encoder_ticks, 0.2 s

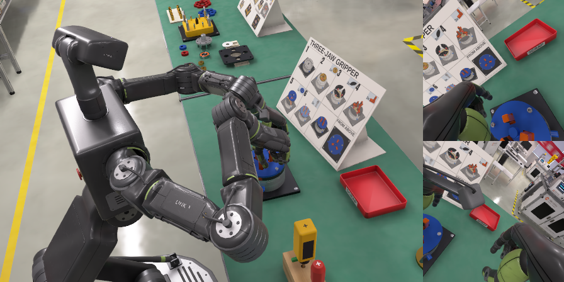R joints 109 70 -83 135 -104 96 -103, 389 -267 238, -1 1 -100, 96 -26 -1, 14, tips 15 26 124, 15 68 126, 6 43 74, -10 40 66, -22 39 60. L joints 81 0 -72 85 52 -98 71, 483 -100 143, -17 1 -98, -98 9 17, 62, tips 15 6 125, 15 -99 125, 6 -44 74, -10 -40 66, -21 -39 60. Torso joints 362. Base. Camera -41 -980 1003, 27 73 -63, 89 -44 -12
3289,2845,1103,3583,866,3136,881,14,15,26,124,15,68,126,6,43,74,-10,40,66,-22,39,60,2965,2048,1226,3014,2641,928,2853,62,15,6,125,15,-99,125,6,-44,74,-10,-40,66,-21,-39,60,362,0,0,2048

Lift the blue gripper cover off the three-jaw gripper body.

3289,2845,1103,3583,866,3136,881,14,15,26,124,15,68,125,6,43,74,-10,41,66,-21,39,59,2963,2048,1224,3015,2639,929,2855,62,15,6,125,15,-99,125,6,-44,74,-10,-40,66,-21,-39,60,362,0,0,2048
